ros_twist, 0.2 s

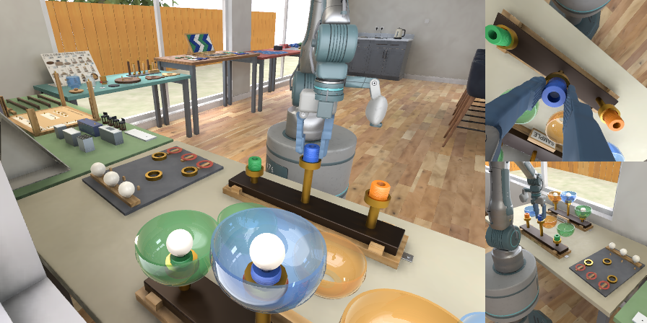R 262 324 194, 0 0 -100, -69 72 0, 36. Base. Camera 737 805 484, -43 -79 -44, -88 47 1

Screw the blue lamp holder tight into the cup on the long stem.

twist: {linear: {x: 0.027, y: 0.021, z: -0.001}, angular: {x: 0.01, y: 0.04, z: -2.04}}
gripper: {position: 0.027}
cmd_vel: {linear: {x: 0.000, y: 0.000}, angular: {z: 0.00}}
